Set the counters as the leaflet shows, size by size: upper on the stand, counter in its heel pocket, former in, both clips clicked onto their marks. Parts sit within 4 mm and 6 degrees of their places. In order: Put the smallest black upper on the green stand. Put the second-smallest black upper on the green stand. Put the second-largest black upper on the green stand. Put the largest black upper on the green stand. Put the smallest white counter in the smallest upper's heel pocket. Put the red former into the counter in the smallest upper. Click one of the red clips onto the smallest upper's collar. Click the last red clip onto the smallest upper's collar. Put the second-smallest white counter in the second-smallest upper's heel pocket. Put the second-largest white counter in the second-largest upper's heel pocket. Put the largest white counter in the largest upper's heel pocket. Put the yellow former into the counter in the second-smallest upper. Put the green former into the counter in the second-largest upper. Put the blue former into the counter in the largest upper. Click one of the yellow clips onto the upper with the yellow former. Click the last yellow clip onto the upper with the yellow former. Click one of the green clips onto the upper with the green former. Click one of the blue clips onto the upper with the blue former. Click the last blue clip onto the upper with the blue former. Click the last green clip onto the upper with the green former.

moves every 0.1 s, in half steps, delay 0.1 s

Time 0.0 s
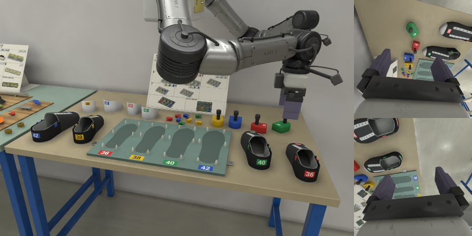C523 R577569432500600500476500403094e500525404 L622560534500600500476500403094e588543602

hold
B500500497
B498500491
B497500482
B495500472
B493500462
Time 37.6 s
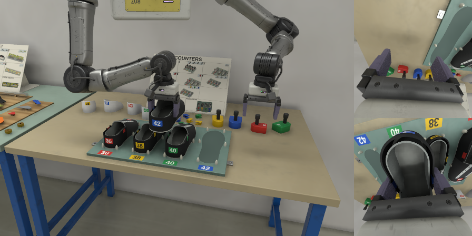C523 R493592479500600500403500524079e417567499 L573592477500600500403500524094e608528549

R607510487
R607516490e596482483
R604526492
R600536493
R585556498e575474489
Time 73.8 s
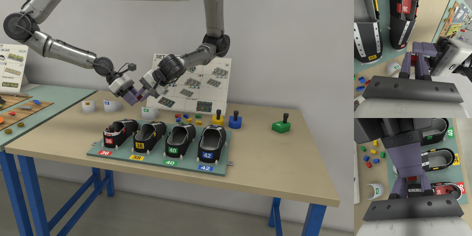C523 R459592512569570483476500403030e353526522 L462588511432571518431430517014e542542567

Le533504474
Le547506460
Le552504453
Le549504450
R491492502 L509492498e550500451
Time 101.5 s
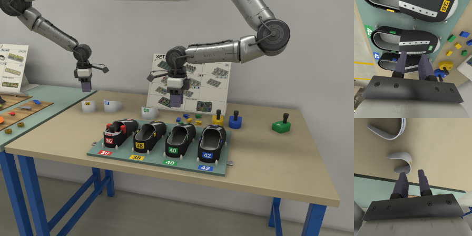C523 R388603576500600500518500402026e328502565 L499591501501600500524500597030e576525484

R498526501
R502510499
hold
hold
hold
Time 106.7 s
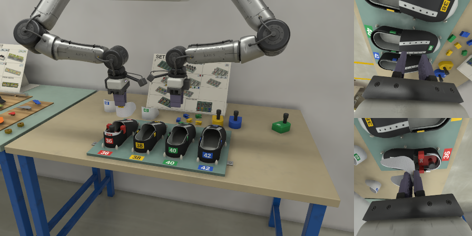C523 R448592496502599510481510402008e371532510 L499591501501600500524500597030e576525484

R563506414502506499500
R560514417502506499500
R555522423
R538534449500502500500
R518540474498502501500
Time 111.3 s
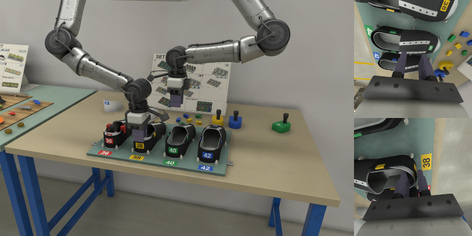C523 R466614475500600501477501403022e396538505 L499591501501600500524500597030e576525484

R499444498
R500448500
R500458500
R500478500
hold
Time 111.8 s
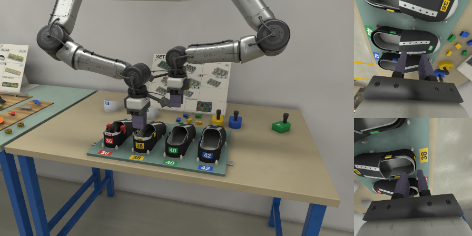C523 R466600475500600500477500403022e391534501 L499591501501600500524500597030e576525484

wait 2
R500500500
B500504500
B500514500
B500529500
B500543500
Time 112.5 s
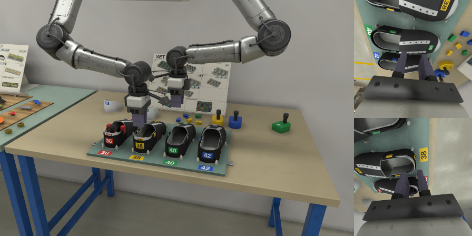C523 R467600474500600501477501403022e393534501 L500591501500600500524500597030e578525483

B500554500
B500560500
B500560499
B500556499
B500547500
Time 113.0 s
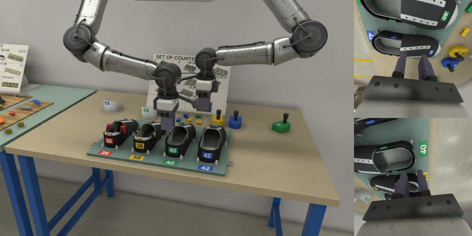C523 R498600467500600500477501403022e426534493 L531591493501600500524500597030e611525475

B500535500
B500520500
hold
hold
hold
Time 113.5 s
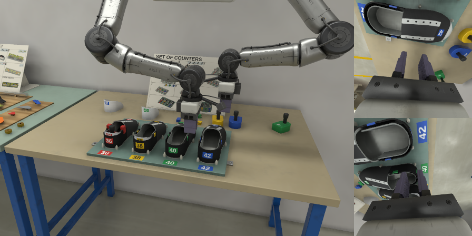C523 R511600463500600500477501403022e436534490 L544591490501600500524500597030e621525472

hold
hold
hold
hold
R487498527500500500503 L503500531500498500508
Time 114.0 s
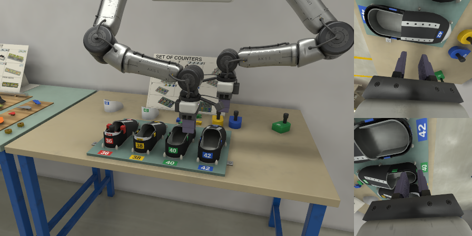C523 R510600464500600501477501403022e435534490 L543591490501600500524500597030e620525473

R473496558 L508500567
R461496584 L508502601500494500500
R458494589 L509502608500492500500
R455494592500502500500 L513504610500488500500
R455496594 L512506611500486500500e499528567
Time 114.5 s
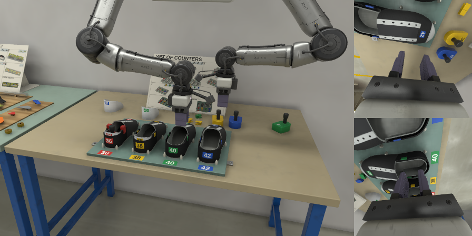C523 R502599478500600500477500403025e425536498 L545592508501600499520500598038e620530482

R454496597 L511510614501486502500e495526568
R456494593500502500500 L510516610500488500500
R456496593 L512530603500490500500
R456498596500502500500 L510542592500494500500
R455498594500502500500e455492558 L506552559500496500500
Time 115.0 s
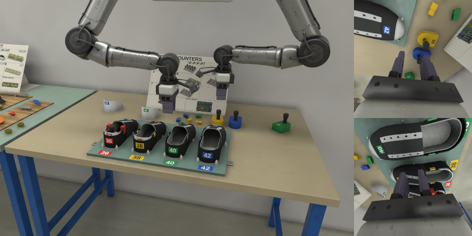C523 R490598503500600500475500403025e411536513 L547596536500600499509501600038e619537501

R455498592e456488556 L502550524
R455498592500502500500e457486561 L500532503
R456500593500504500500 L502512499
R456502596
R455504594
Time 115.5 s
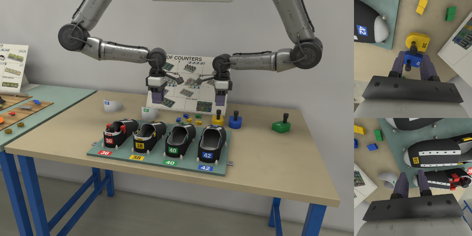C523 R477597530501600500472500404025e396532533 L548605545500600499507501600038e617540506

R455506594 L499500498
R456510593500502500500
R459520588e476478549
R463532577
R475540548
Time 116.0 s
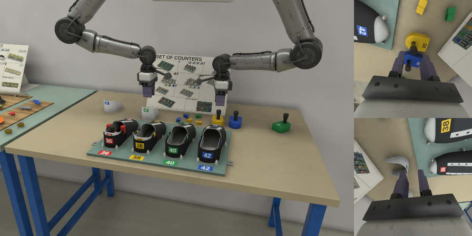C523 R466600552500600500471500404025e389527546 L548605544500600500507500600038e617540506

R488542523
R498528504
hold
hold
hold
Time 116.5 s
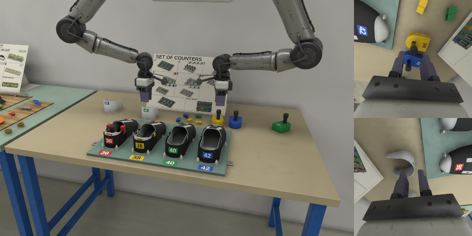C523 R463607558500600500472500404025e389527549 L548605544500600499507501600038e617540506

hold
R502528499501500502500
R502556499
R502560499
R500542500
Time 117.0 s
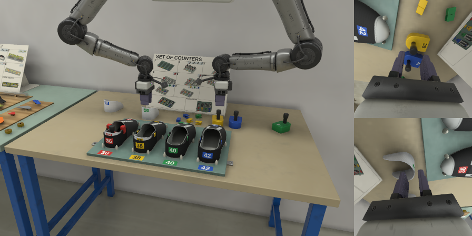C523 R463613558500600500472500404025e391529549 L548605544500600499507501600038e617540506

R498522501
R500508500
hold
R500500500500500500475
hold
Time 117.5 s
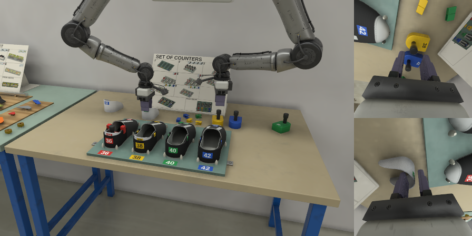C523 R463619558500600500472500404025e394531548 L548605544500600499507501600038e617540506

hold
hold
hold
hold
R500498500
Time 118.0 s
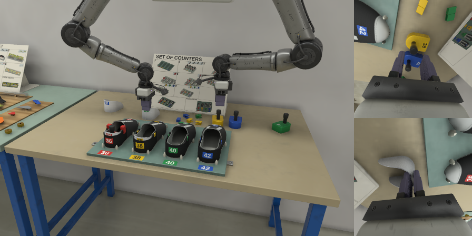C523 R463619558500600500471500404008e394531548 L548605544500600499507501600038e617540506

R500490500e498496494
R500480500e495494494
R500468500
R500462500
R500462500
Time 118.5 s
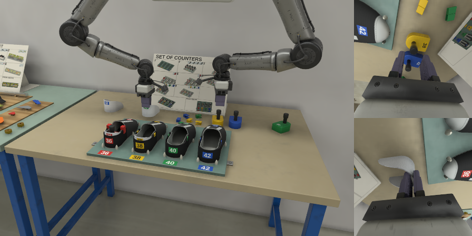C523 R463613558500600500471500404008e391529548 L548605544500600499507501600038e617540506

R499468498
R502480499
hold
R500500500
hold
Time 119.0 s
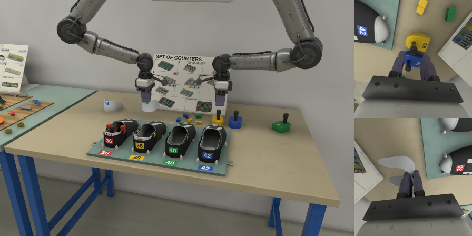C523 R463608558500600500472500404008e390527549 L548605544500600499507501600038e617540506

hold
hold
R509478479
R516456454
R524450427
R531460410503498500500e510510438
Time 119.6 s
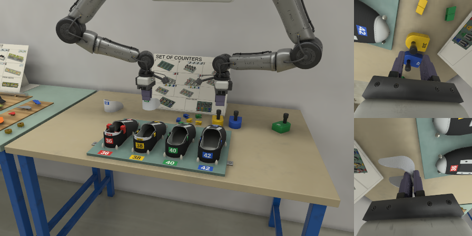C523 R465603552500600500471500404008e390527545 L548605544500600499507501600038e617540506

R536470401e518514426
R535476396504498499500
R534478399504498499500
R536482398504498499500
R538484396504498499500
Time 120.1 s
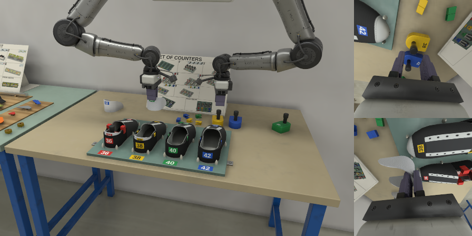C523 R475595526500600504473504404008e396530526 L548605544500600499507501600038e617539506

R535486396506498498500
R535488396506498498500e533498422
R535490396504498499500
R536492395503498497500
R536494395503498497500
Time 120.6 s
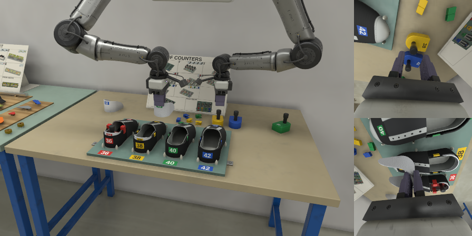C523 R483592502501600508475508404008e404531510 L548605544500600499507501600038e617540506

R535498396
R536504398503500500500
R534514399503500500500
R531522407502500499500
R520534438
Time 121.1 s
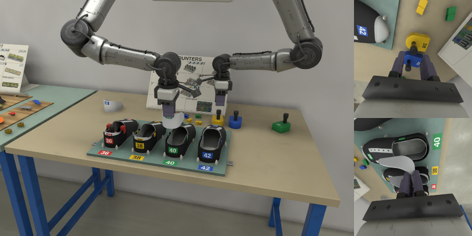C523 R494594472502599511476512404008e419529492 L548605544500600499507501600038e617539506

R509542471
R502532493
hold
hold
hold
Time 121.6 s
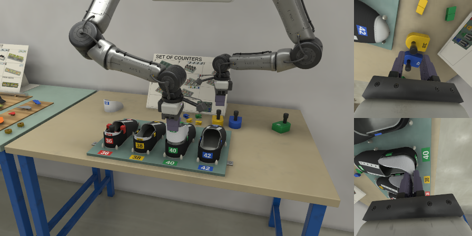C523 R496600466503599511476511404008e423531492 L548605544500600499507501600038e617539506

hold
R500500500
R500500500500498500500
R501506502502494499500
R503512500500490497500
R502512499
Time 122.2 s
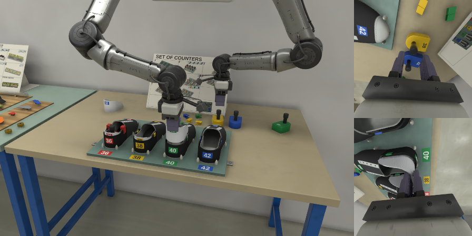C523 R496601466503599512480512403008e424531492 L548605544500600499507501600038e617539506

R500510497
R497510497
R497510497
R500510500
R501510502
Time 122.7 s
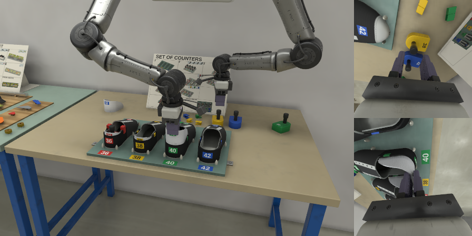C523 R496604465503599511481512403008e424531492 L548605544500600499507501600038e617539506

R503510503497500500500
R501508504493500501500
hold
hold
hold
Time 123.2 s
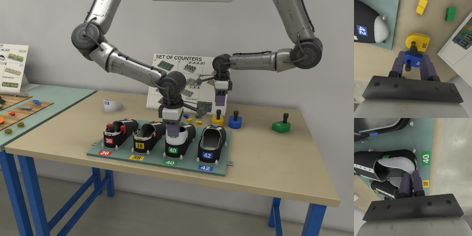C523 R497606466503600508481509402008e425532493 L548605544500600499507501600038e617539506

hold
hold
hold
R499500498
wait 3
R501508504493500504500
R501516507485500505500e503504503
R502524509487500503500
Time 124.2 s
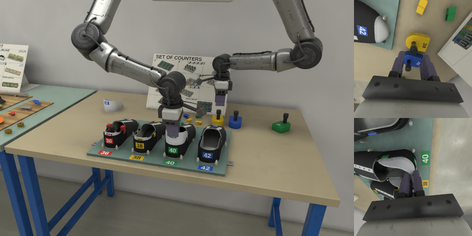C523 R496607466501600505480505402008e425533493 L548605544500600499507501600038e617540506

R500528503493500501500
R500530500
R500530500
R500522500
R500514500
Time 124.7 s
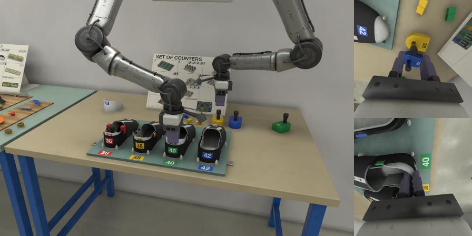C523 R496614467501600500481501402008e427535495 L548605544500600499507501600038e617540506

hold
hold
hold
R498500501500500500514
hold
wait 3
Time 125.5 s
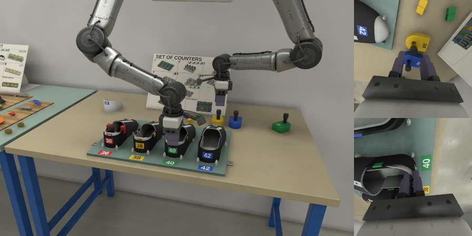C523 R496615467501600500481500402008e427535495 L548605544500600499507501600038e617540506

hold
hold
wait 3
R498480501
R495458507500500500503
R478452527
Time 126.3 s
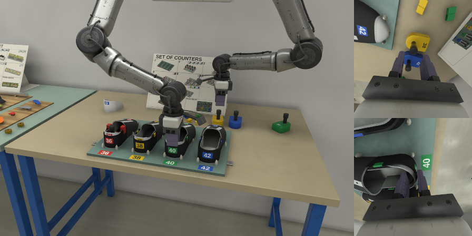C523 R496614467501600500481500402022e427535495 L548605544500600499507501600038e617540506

R459458551500502500500
R446466573
R441474582500502500500
R438480585500502500500
R435486587501504502500e430482557
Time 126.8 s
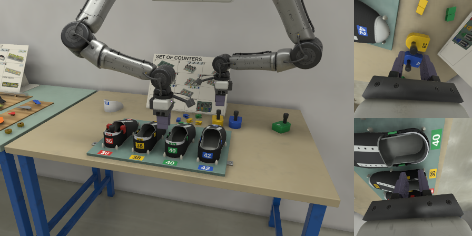C523 R484603483501600499479500402025e407531506 L548605544500600499507501600038e617540506

R435488587501504502500e433478557
R437488586500506500500e437476562
R438490588500506500500
R438490588500506500500
R437492586501506502500
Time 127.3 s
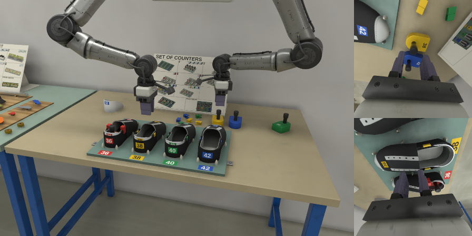C523 R467599505500600499475500403025e390524523 L548605544500600500507500600038e617539506

R437494586501506502500
R437494586500506500500
R437494586500508500500
R437496586500508500500
R437496586502506499500
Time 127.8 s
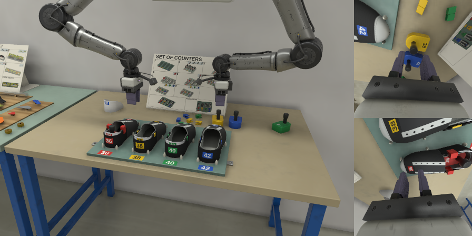C523 R452598525500600500469500405025e380516538 L548605544500600500507500600038e617539506

R437498586500506500500
R437498586501506502500
R438500588501506502500e474442549
R437500586500506500500e478442542
R437502586
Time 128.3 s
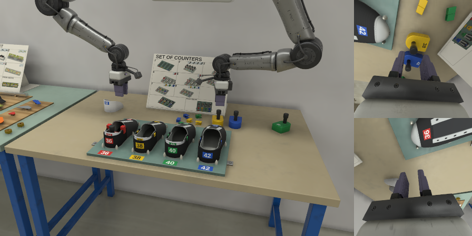C523 R433597550500600500464500407025e370498557 L548605544500600500507500600038e617539506

R437504586500504500500
R437508586
R437510583500504500500
R440518581
R446528573
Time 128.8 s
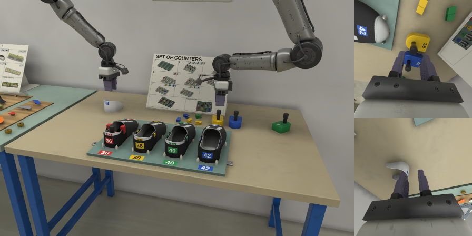C523 R417599572500600500460500408025e368487565 L548605544500600499507500600038e617539506

R467538547
R486540520
R498528504
hold
hold
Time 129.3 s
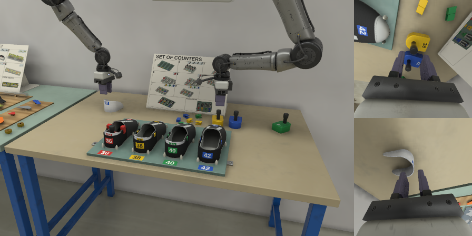C523 R410607581500600500460500408025e369491566 L548605544500600499507501600038e617539506

R499500498
hold
hold
hold
R503530500
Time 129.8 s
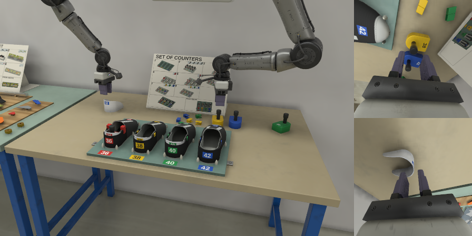C523 R410607581500600500460500408025e369491566 L548605544500600499507501600038e617539506

R504558499
R506562498
R503544500501502502500e516540488
R498524501
hold
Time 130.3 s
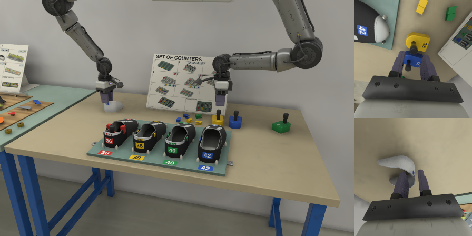C523 R411619580500600500460500409025e374502564 L548605544500600499507501600038e617539506

hold
R500498500500500500475
hold
hold
hold
hold
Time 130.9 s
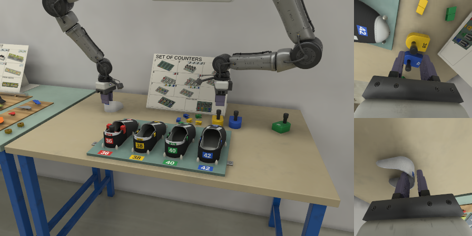C523 R411619580500600500460500409016e374502564 L548605544500600499507501600038e617539506

hold
hold
R500490500
R500480500
R498468501
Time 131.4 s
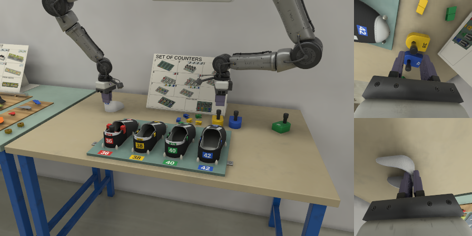C523 R411618580500600500460500409007e373501564 L548605544500600499507501600038e617539506

R500462500
R500462500
R500468500
R500480500
hold
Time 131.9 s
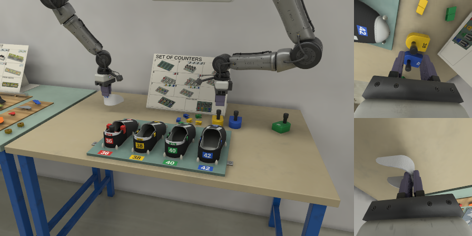C523 R411609581500600500459500409007e370493566 L548605544500600499507501600038e617539506

hold
hold
R522490476500498500500
R545478451
R563472432
R569470427502498499500
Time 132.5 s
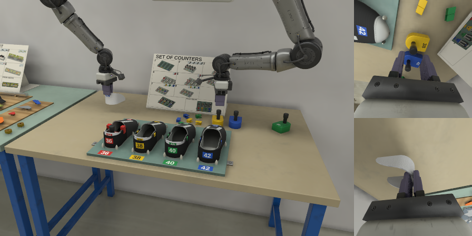C523 R415606576499600500460500408007e370493565 L548605544500600499507501600038e617539506

R571470423e502524469
R571472420502496499500e506532464
R574474420e511540461
R573474422502496499500e516544457
R573476422502496499500
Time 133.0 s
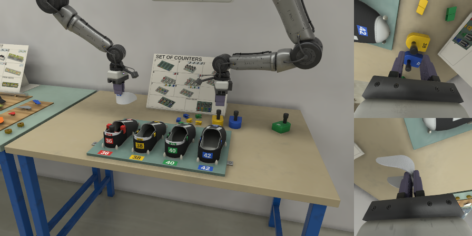C523 R436598554500600502463502407007e372503554 L548605544500600499507501600038e617539506

R573478419502494499500
R574480420502494499500
R574482420502494499500
R574484420502494499500e542556427
R574484420503494497500e547552420
